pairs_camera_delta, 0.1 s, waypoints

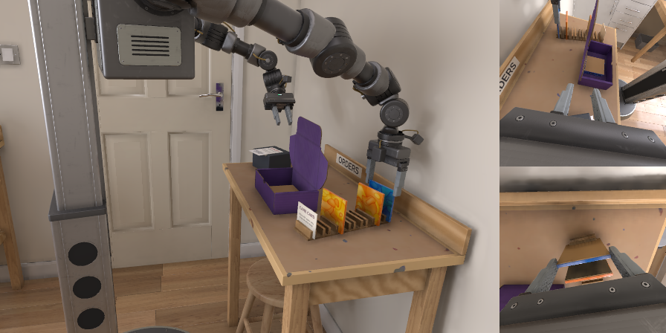R 378 53 1025, -4 95 32, 43 30 -85, 95. L 126 -166 1327, 15 85 -50, -97 4 -23, 35. Base. Camera 1260, 4 -95 -31

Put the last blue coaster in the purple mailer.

R: position x=-2 y=-71 z=-26 rotation rx=-0.4 ry=+0.1 rz=-0.2 grip=-4 | L: position x=-1 y=-1 z=+0 rotation rx=+0.1 ry=+0.3 rz=+0.1 | base forward=+0 left=+0 turn_left=+0.0
